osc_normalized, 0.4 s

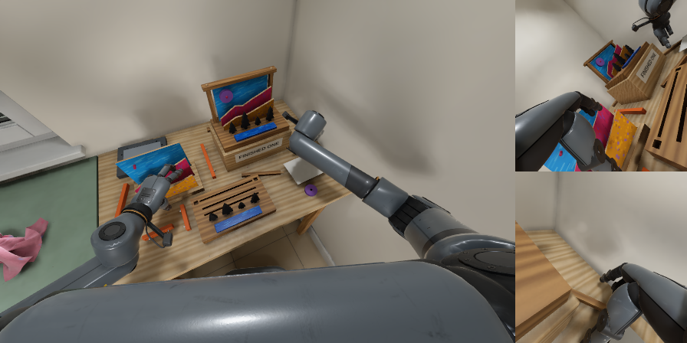R 630 -232 49, 13 16 -98, 65 -76 -4, 71, tips 17 -13 122, 29 105 124, 6 44 75, -13 40 67. L 409 240 114, 50 3 -86, -84 25 -48, 96, tips 17 12 122, 29 -106 124, 6 -107 124, -13 -40 66. Base. Head -4 57. Camera 119 -5 638, 54 -4 -84, -8 -100 0

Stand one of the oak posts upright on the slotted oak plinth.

[0.008, -0.001, -0.012, 0.006, -0.014, -0.014, 0.17, 0.001, 0.118, -0.070, -0.012, -0.096, -0.018, 0.000, 0.000, 0.000, 0.000, 0.000, 0.000, 0.000, 0.000, 0.000, 0.000, 0.000, 0.000, -0.27, 0.000, -0.113, 0.006, -0.008, 0.101, 0.004, 0.000, 0.105, 0.000, 0.000, 0.000, 0.000, 0.000, 0.000, 0.000, 0.000, 0.000]
